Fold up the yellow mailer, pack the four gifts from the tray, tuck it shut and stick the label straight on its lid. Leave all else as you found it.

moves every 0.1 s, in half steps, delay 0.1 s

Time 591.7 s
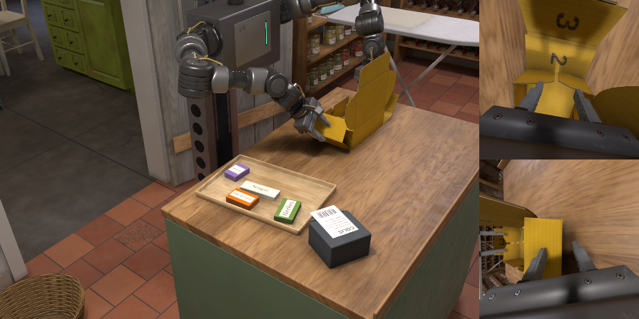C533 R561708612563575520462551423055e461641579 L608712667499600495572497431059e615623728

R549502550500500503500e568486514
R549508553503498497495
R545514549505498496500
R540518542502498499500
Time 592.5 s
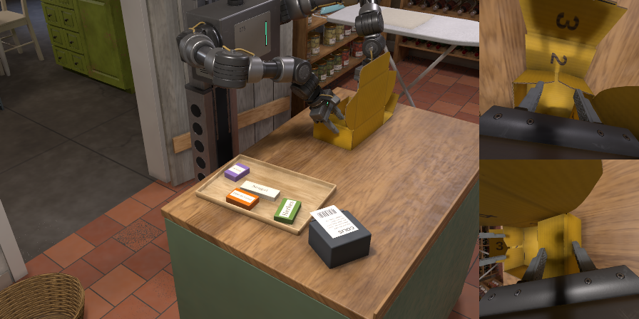C533 R574713626556582508453540421050e487637587 L608712667499600495572497431059e615623728

R494554489473516524500
R494554489476516525490 L500524503
R496548488476516525487
R493532485473516524479
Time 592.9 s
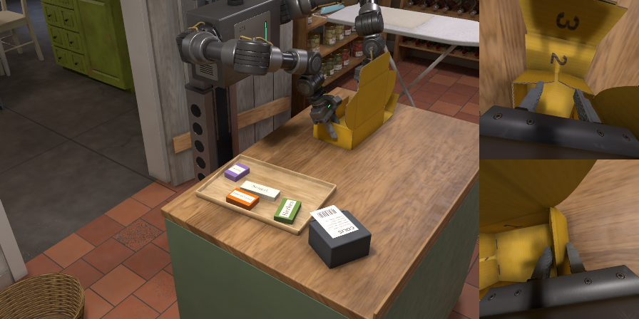C533 R572721624541590486440516422021e503633596 L608712667499600494572497431059e615623728

R496526488478512521500
R498522488486508514500e546496540
R501522492496504508500e520500518
R499518493e507504505
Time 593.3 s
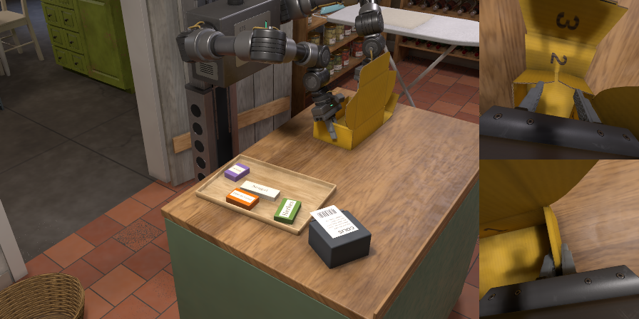C533 R571722623531591473434500425010e512630605 L608712667499600494572497431059e615623728

R499516493501500502500e502510499
R499516493
R501526494
R501536494
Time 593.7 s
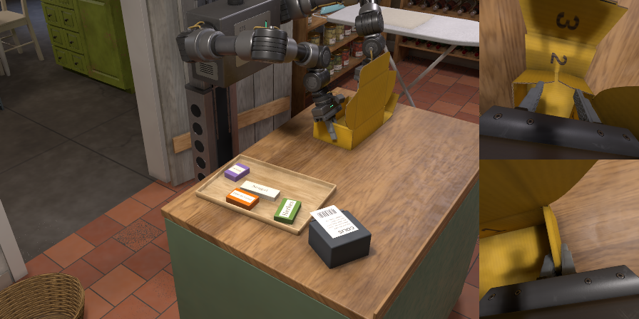C533 R571723623531591473434500425009e512630605 L608712667499600494572497431059e615623728

R501544494
R501544494
R501552494
R501558494
